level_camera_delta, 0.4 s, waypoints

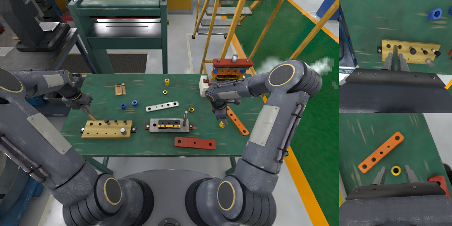R 320 690 422, 50 86 -13, -26 0 -97, 52. L -433 621 426, 0 100 0, 100 0 0, 18. Base. Head 0 56. Camera 765, 0 83 56, 100 0 0

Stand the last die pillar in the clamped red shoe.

R500500501 L665502529500500500482 B500500500
